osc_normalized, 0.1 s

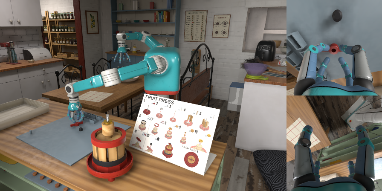R 394 -281 319, 0 0 -100, 0 100 0, 126, tips 0 -73 123, 72 0 123, 0 72 123, -72 0 123. L 530 435 50, 1 0 -100, -3 100 0, 38, tips 0 26 123, 25 0 123, 0 -26 123, -25 0 123. Base. Camera -94 1620 632, 15 -94 -31, -99 -15 0

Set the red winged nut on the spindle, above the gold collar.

[0.000, 0.000, 0.000, 0.000, 0.000, 0.000, -1.00, 0.000, 0.000, 0.000, 0.000, 0.000, 0.000, 0.000, 0.000, 0.000, 0.000, 0.000, 0.000, -0.004, 0.000, -0.035, 0.000, 0.000, 0.000, 0.39, 0.000, 0.000, 0.000, 0.000, 0.000, 0.000, 0.000, 0.000, 0.000, 0.000, 0.000, 0.000, 0.000, 0.000, 0.000]
